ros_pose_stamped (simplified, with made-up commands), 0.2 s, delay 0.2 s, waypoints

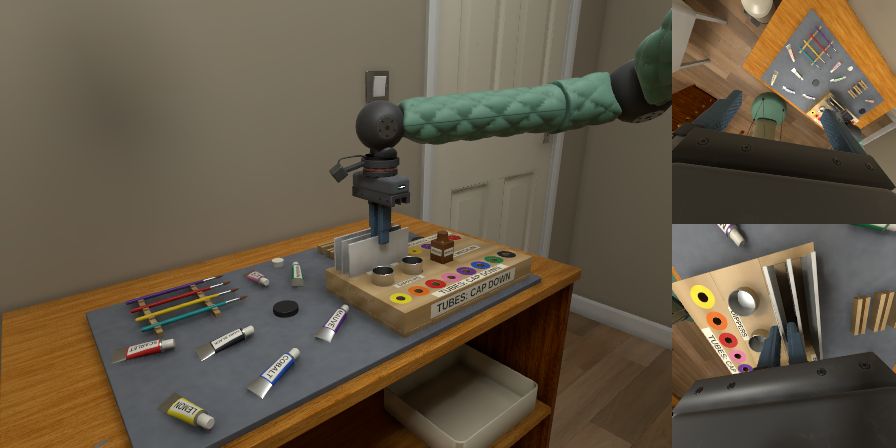R 613 -430 122, 0 1 -100, 89 -45 0, 11. L 840 -36 625, 0 0 -100, 0 -100 0, 110. Camera 327 302 403, 44 -84 -31, -89 -45 -3
right_pose: {position: {x: 0.6132, y: -0.4303, z: 0.1221}, orientation: {x: -0.853, y: -0.522, z: -0.002, w: 0.002}}
right_gripper: {position: 0.0111}
left_pose: {position: {x: 0.8405, y: -0.0360, z: 0.6246}, orientation: {x: -1.000, y: 0.000, z: 0.001, w: 0.001}}
left_gripper: {position: 0.1100}

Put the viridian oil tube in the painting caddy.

right_pose: {position: {x: 0.6125, y: -0.4303, z: 0.1500}, orientation: {x: -0.853, y: -0.522, z: -0.003, w: 0.004}}
right_gripper: {position: 0.0103}
left_pose: {position: {x: 0.8407, y: -0.0362, z: 0.6247}, orientation: {x: -1.000, y: 0.000, z: 0.001, w: 0.000}}
